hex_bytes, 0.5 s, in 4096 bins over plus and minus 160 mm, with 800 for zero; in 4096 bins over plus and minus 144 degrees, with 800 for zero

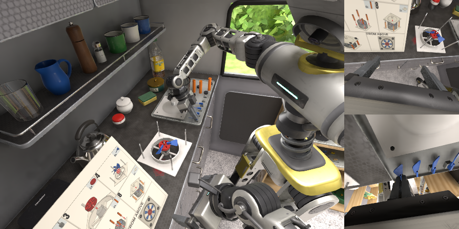R 70 595 650, 43 89 -15, 33 0 94, 3. L 11 488 206, -52 77 38, 59 0 81, 110. Base. Camera 1491, -5 66 75, 100 8 0

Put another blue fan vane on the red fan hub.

78C7FF728800800800FFB800800800800800800000800800800
